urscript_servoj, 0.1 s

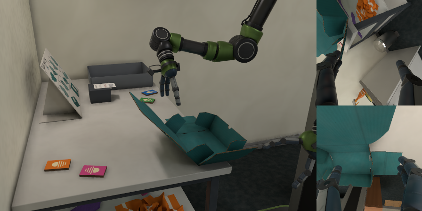R joints 12 16 87 48 -113 92, 533 -225 967, -7 10 -99, 5 -99 -11, 126, tips 0 -74 146, 12 73 145, -12 74 146. L joints -44 -41 112 -28 -70 19, 295 167 855, 78 -16 -60, -39 63 -67, 126, tips 0 73 145, 12 -72 147, -12 -72 147. Torso joints 748. Base. Camera 890 810 1375, -26 -89 -38, -96 28 0
servoj([0.2036, 0.2788, 1.5241, 0.8336, -1.9648, 1.6113]) # right
rq_move(0) # right
set_thumb([0.000, -0.074, 0.146]) # right
set_index([0.012, 0.073, 0.145]) # right
set_middle([-0.012, 0.074, 0.146]) # right
servoj([-0.7615, -0.7222, 1.9632, -0.4960, -1.2225, 0.3308]) # left
rq_move(0) # left
set_thumb([0.000, 0.073, 0.145]) # left
set_index([0.012, -0.072, 0.147]) # left
set_middle([-0.012, -0.072, 0.147]) # left
set_torso([0.748])
set_base([0.000, 0.000, 0.0000])

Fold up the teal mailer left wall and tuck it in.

servoj([0.1985, 0.2849, 1.4997, 0.8225, -1.9636, 1.6011]) # right
rq_move(37) # right
set_thumb([0.000, -0.065, 0.147]) # right
set_index([0.012, 0.058, 0.146]) # right
set_middle([-0.012, 0.061, 0.147]) # right
servoj([-0.7631, -0.7222, 1.9631, -0.4966, -1.2235, 0.3323]) # left
rq_move(42) # left
set_thumb([0.000, 0.061, 0.145]) # left
set_index([0.012, -0.062, 0.147]) # left
set_middle([-0.012, -0.060, 0.147]) # left
set_base([0.000, 0.000, 0.0002])
